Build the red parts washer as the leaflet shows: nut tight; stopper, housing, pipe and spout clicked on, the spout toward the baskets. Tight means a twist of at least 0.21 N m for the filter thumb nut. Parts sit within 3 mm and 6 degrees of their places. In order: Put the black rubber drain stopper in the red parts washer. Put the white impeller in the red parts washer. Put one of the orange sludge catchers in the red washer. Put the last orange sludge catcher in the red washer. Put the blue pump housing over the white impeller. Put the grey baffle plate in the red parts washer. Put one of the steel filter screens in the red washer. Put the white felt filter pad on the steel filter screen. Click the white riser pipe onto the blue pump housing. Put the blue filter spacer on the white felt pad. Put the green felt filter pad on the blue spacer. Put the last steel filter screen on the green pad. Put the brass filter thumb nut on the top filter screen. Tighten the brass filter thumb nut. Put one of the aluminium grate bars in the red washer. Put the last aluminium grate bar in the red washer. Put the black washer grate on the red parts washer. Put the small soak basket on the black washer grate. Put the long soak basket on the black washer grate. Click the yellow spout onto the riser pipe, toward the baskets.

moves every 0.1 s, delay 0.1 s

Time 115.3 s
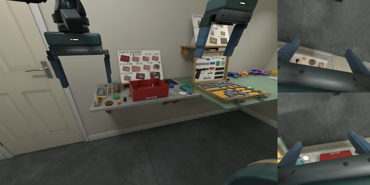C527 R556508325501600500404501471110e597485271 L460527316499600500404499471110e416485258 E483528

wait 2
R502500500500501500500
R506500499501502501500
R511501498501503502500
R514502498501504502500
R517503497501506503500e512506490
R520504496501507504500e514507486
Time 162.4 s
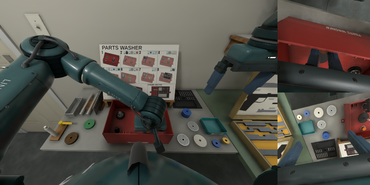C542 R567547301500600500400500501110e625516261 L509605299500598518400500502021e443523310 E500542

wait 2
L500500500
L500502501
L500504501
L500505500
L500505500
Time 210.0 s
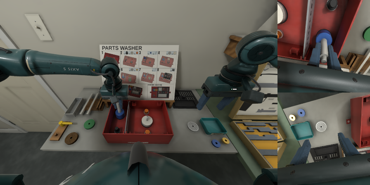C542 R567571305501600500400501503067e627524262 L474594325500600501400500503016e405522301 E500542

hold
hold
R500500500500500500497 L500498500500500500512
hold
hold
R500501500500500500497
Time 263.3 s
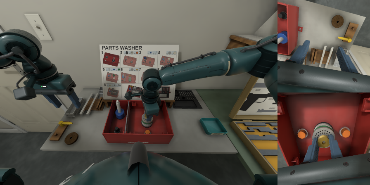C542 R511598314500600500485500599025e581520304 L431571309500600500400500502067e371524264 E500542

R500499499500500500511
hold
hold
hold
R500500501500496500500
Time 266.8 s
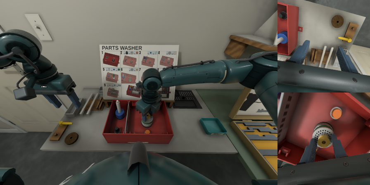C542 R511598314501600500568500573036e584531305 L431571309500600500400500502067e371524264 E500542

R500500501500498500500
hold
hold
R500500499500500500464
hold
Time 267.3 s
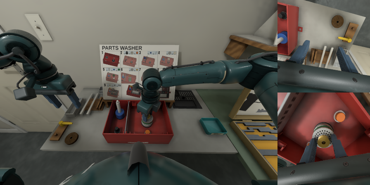C542 R511598314501600500559500580036e584531305 L431571309500600500400500502067e371524264 E500542

hold
hold
R500500500500504500500
R500500500500522500500
R500500500500542500500
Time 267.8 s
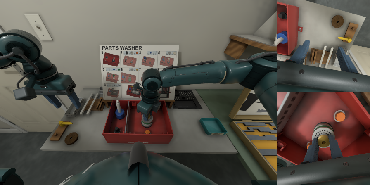C542 R511598314501600500561500579025e584531305 L431571309500600500400500502067e371524264 E500542

R500500500500553500500e499497500
R500500500500555500500
R500500500500555500500
R500500500500554500500e499497500
R500499500500554500500
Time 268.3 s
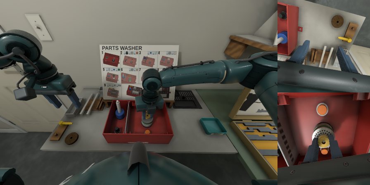C542 R511598314501600500600499505025e583531305 L431571309500600500400500502067e371524264 E500542

R500499500500555500500
R500499500500556500500e501495499
R501499500500555500500
R501499500500555500500
R501499500500555500500e499497500
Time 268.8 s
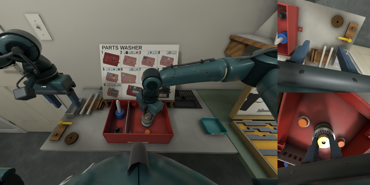C542 R511598314500600500559499420025e583528305 L431571308500600500400500502067e371524264 E500542

R501499500500555500500
R501499500500555500500e500494499
R501499500500554500500
R501499499500554500500
R501499499500555500500e498496500
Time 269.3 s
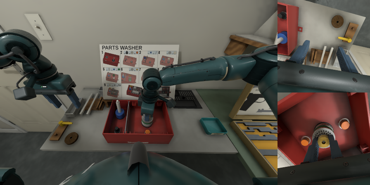C542 R511598314500600500467500406025e583527305 L431571309500600500400500502067e371524264 E500542

R501499499500555500500
R501499499500555500500
R501499499500555500500e498494499
R501499499500555500500
R501499499500555500500
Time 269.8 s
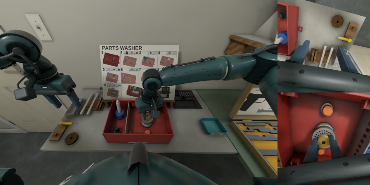C542 R511598314500600500403500476025e582525305 L431571308500600500400500502067e371524264 E500542

R500499499500555500500e497495500
R500499499500554500500
R500499499500554500500
R500499499500555500500e498493499
R500499499500555500500
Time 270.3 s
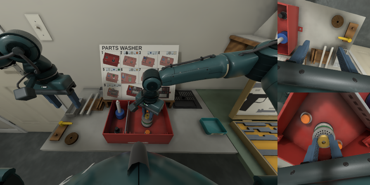C542 R511598314500600500426500567025e582523305 L431571309500600500400500502067e371524264 E500542

R500499499500551500500
R500499499500533500500
R500499499500513500500
hold
hold
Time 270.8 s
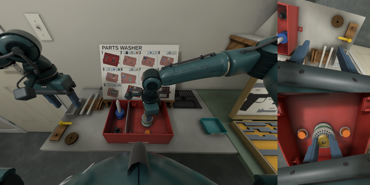C542 R511598314501600500486500599025e581521304 L431571309500600500400500502067e371524264 E500542

R500499499500500500511
hold
R500499500
hold
R500500501500496500500
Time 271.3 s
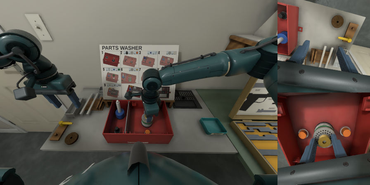C542 R511598314501600500486500599036e581521305 L431571309500600500400500502067e371524264 E500542

R500500500500478500500e500499500
R500500500500458500500
R500500500500447500500
R500500500500446500500
R500500500500446500500e501503500
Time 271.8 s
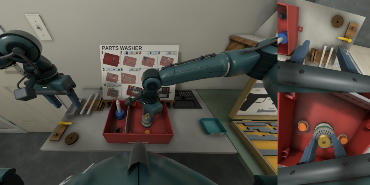C542 R511598314500600500440500580036e582523305 L431571309500600500400500502067e371524264 E500542

R500500500500445500500
R500500500500445500500
R500500500500445500500
R500500500500445499500e500503501
R500500500500445499500
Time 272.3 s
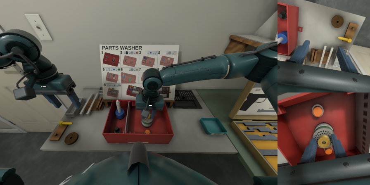C542 R511598314500600500400500495036e583525305 L431571309500600500400500502067e371524264 E500542

R500500500500446500500
R500500500500446500500e501503500
R500500500500445500500
R500500500500445500500
R500500500500445500500e500502500
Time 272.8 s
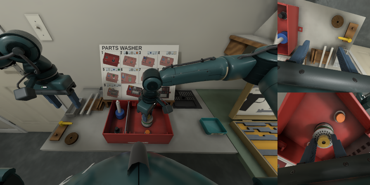C542 R511598314500600500448500414036e583527305 L431571309500600500400500502067e371524264 E500542

R500500500500446500500
R500500500500445500500
R500500501500445500500
R500500500500445500500e500500500
R500500500500445500500
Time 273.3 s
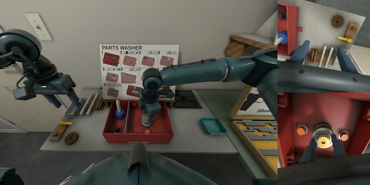C542 R511598314500600500543500410036e583529305 L431571309500600500400500502067e371524264 E500542

R500500500501445500500
R500501500500446500500
R500500500500445500500e501500500
R500500500500445500500
R500500500500446500500
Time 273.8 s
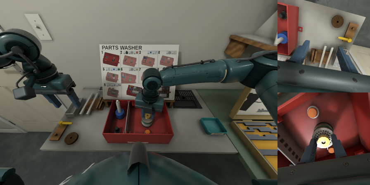C542 R511598314500600500599500485036e583530305 L431571309500600500400500502067e371524264 E500542

R500500500500445500500
R500500500500445500500e500501500
R500500500500449500500
R500500500500467500500
R500500500500487500500
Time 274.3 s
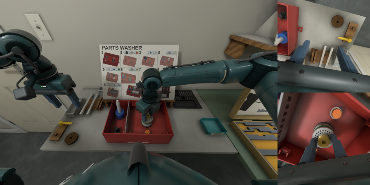C542 R511598314501600500569500573036e583531305 L431571309500600500400500502067e371524264 E500542

hold
hold
R500500500500500500464
hold
hold
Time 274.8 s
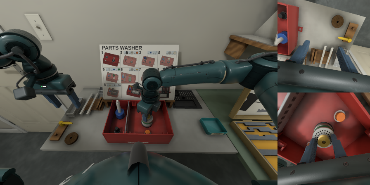C542 R511598314501600500560500580031e584531305 L431571309500600500400500502067e371524264 E500542

hold
R500500500500504500500
R500500500500522500500
R500500500500542500500e499497500
R500500500500552500500
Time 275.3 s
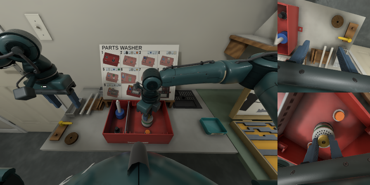C542 R511598314501600500569500572025e584531305 L431571309500600500400500502067e371524264 E500542

R500500500500555500500
R500500500500555500500e499498500
R500500500500555500500
R500500500500555500500
R500500500500555500500e498497500
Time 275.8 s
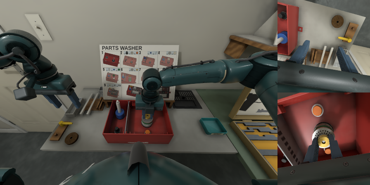C542 R511598314500600500599499485025e583530305 L431571309500600500400500502067e371524264 E500542

R500500500500554500500
R501500500500554500500e500495499
R501500500500554500500
R501500500500555500500
R501500500500555500500e498496500
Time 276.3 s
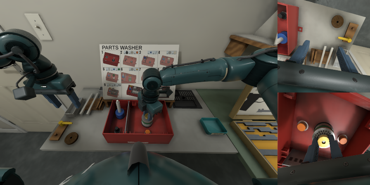C542 R511598314500600500543500410025e583528305 L431571309500600500400500502067e371524264 E500542

R501499500500554500500
R501499500500555500500
R501499499500555500500e498497500
R501499499500555500500
R501499499500554500500e499494499
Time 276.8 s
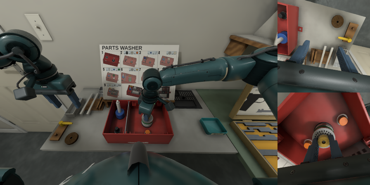C542 R511598314500600500448500415025e583527305 L431571309500600500400500502067e371524264 E500542

R501499499500555500500
R501499499500555500500
R501499499500555500500e497495500
R500499499500554500500
R500499499500554500500e499492499
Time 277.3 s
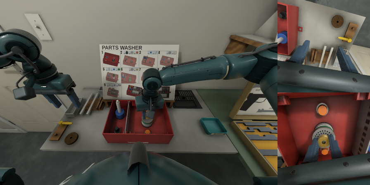C542 R511598314500600500400500496025e582525305 L431571309500600500400500502067e371524264 E500542

R500499499500554500500
R500499499500555500500
R500499499500555500500e500494499
R500499499500555500500
R500499499500552500500
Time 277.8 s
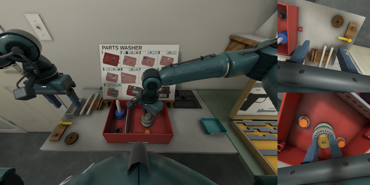C542 R511598314501600500440500580025e581522305 L431571309500600500400500502067e371524264 E500542

R500499499500533500500
hold
R500499499500502500500
hold
hold
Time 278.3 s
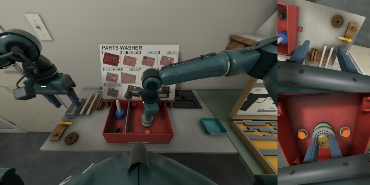C542 R511598314501600500486500599025e581521304 L431571309500600500400500502067e371524264 E500542

R500499499500499500511
hold
hold
R500500501
R500500501500496500500
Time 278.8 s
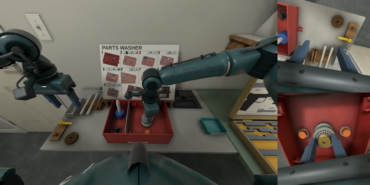C542 R511598314501600500486500599036e581521305 L431571309500600500400500502067e371524264 E500542

R500500500500478500500e500499500
R500500500500459500500
R500500500500448500500
R500500500500446500500
R500500500500445500500e501502500
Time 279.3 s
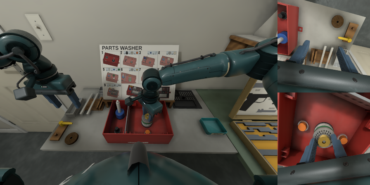C542 R511598314501600500441500580036e582523305 L431571309500600500400500502067e371524264 E500542

R500500500500445500500
R500500500500446500500
R500500500500446500500
R500500500500445499500
R500500500500445499500e498503501
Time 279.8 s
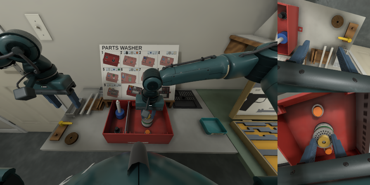C542 R511598314500600500400500495036e583525305 L431571309500600500400500502067e371524264 E500542

R500500500500445500500
R500500500499446500500
R500500500500446500500e501502500
R500500500500445500500
R500500500500445500500
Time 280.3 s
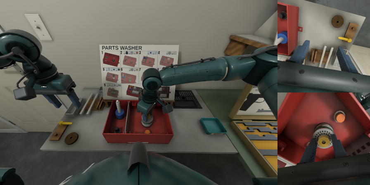C542 R511598314500600500448500414036e583527305 L431571309500600500400500502067e371524264 E500542

R500500500500446500500e501501500
R500500500500446500500
R500500500500445500500
R500500500500445500500
R500500500500448500500
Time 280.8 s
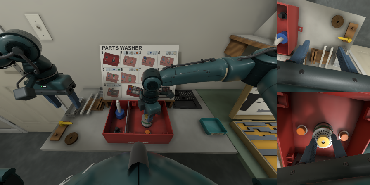C542 R511598314500600500542499409036e583528305 L431571309500600500400500502067e371524264 E500542

R500500500500467500500e499499500
R500500500500487500500
hold
R500500500
R500500500501500500464
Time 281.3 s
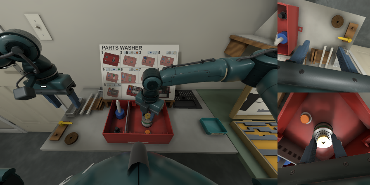C542 R511598314500600499580499440036e583529305 L431571309500600500400500502067e371524264 E500542

hold
R500500500500500500500
hold
R501500500499504500500
R501500500500521500500
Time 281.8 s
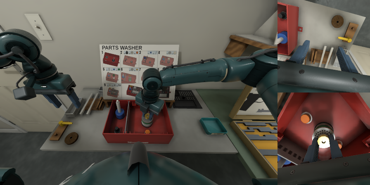C542 R511598314500600500580500440025e583529305 L431571309500600500400500502067e371524264 E500542

R501500500500540500500
R501500500500550500500e499497500
R501500500500552500500
R501500500500552500500
R501500500500551500500e498497500
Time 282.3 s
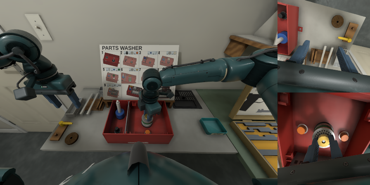C542 R511598314500600500528500404025e583528305 L431571309500600500400500502067e371524264 E500542

R501500500500544500500
R501500499500537500500
R501500499500532500500
R501500499500529500500e501495499
R501500499500519500500
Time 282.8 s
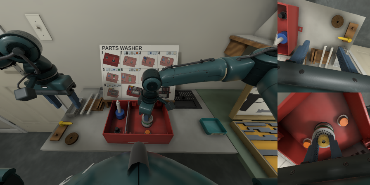C542 R511598314501600500456500410025e583528305 L431572309500600500400500502067e371524264 E500542

hold
R501500499500502500500
hold
hold
R501500499500512500500
R501500499500524500500
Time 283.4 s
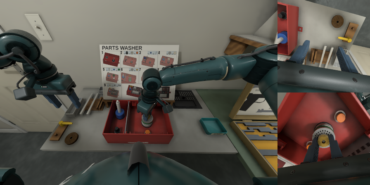C542 R511598314500600500441500419025e583526305 L431571309500600500400500502067e371524264 E500542

R501500499499531500500
R500500499499531500500
R500500500500531500500
R500500500500529500500e497496500
R500500500500519500500
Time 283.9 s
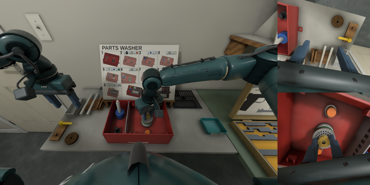C542 R511598314500600500409500458027e583526305 L431571309500600500400500502067e371524264 E500542

hold
hold
hold
R500500501500512500500
R500500501500523500500
R500500500500519500500
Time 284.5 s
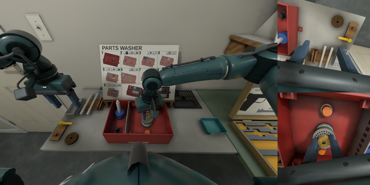C542 R511598314500600500403500474027e582526305 L431571309500600500400500502067e371524264 E500542

R500500500500508500500
hold
hold
R500500500500512500500
R500500500500523500500e500494499
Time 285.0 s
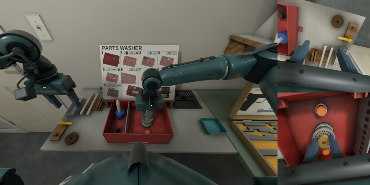C542 R511598314500600500400500492026e582526305 L431571309500600500400500502067e371524264 E500542

R500500500500518500500
R500500500500507500500
hold
hold
R500500500500512500500
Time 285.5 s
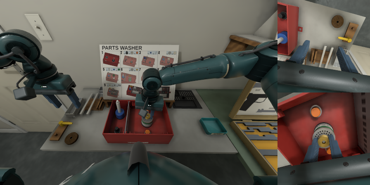C542 R511598314500600500401500513025e582524305 L431571309500600500400500502067e371524264 E500542

R500500500500524500500
R500500500500530500500
R500500500500531500500
R501500500500531500500
R501500500500529500500
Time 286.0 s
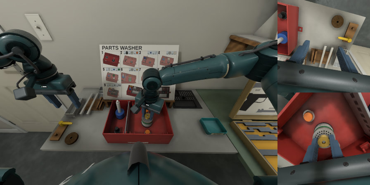C542 R511598314500600500415500552027e582524305 L431571309500600500400500502067e371524264 E500542

R501500500500519499500
hold
hold
R500500500500500500500
R500500500500501500500
R500500500500507500500
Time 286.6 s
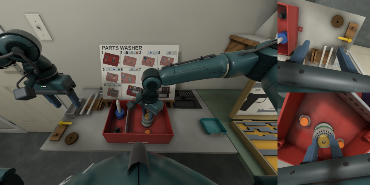C542 R511598314501600500428501569027e582523305 L431571309500600500400500502067e371524264 E500542

R500500499500514500500e500494499
R500500499500517500500
R501500500500516500500
R501500500500510500500
R501500500500504500500
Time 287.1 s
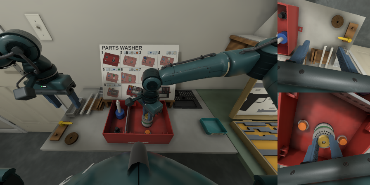C542 R511598314500600500446500584025e581522305 L431571309500600500400500502067e371524264 E500542

hold
hold
R501500500500501500511
hold
hold
hold
